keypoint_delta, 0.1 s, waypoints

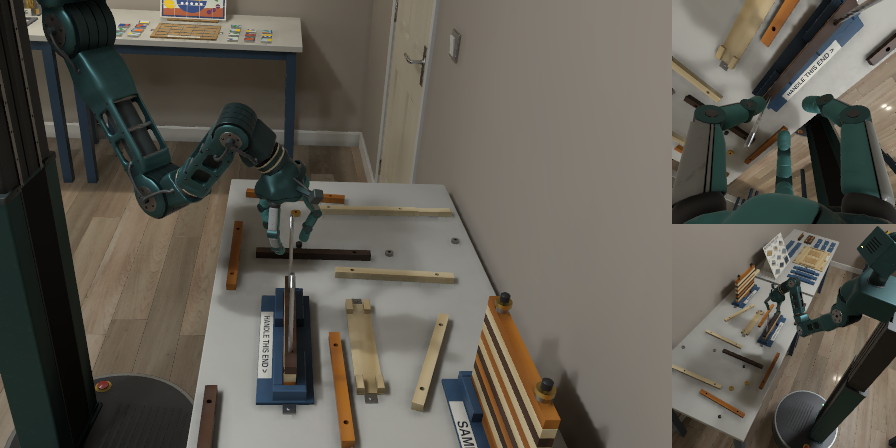R -56 635 1039, 9 100 1, -96 9 -26, 49, tips 0 -33 152, 29 17 152, -28 16 152. Base. Camera 864, 3 50 87, 100 -6 0

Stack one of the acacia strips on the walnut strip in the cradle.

R496450558511497507505503501t500500500i499500500m500500499 B500500501
